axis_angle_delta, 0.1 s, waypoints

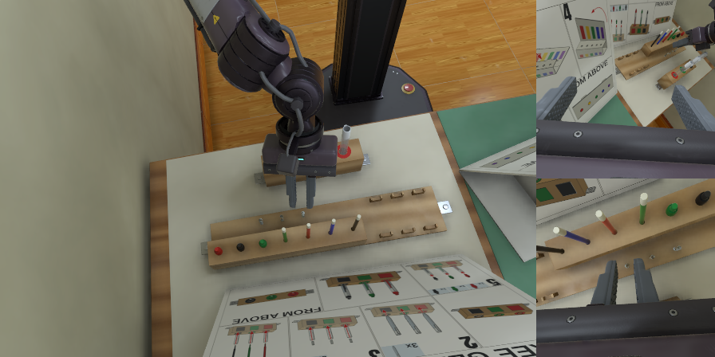R 514 -273 826, 42 -6 -90, -20 -98 -3, 18. L 402 180 999, 55 -66 -51, -59 -74 33, 110. Base. Camera 740 -288 1426, -41 -6 -91, 9 99 -11

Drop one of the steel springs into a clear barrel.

right position: 0.2 0.0 -3.2; rotation: -0.04 0.96 -0.29 6.8
left position: -0.1 0.0 0.0; rotation: -0.05 -0.12 -0.99 1.0
base: 0.0 0.0 0.0
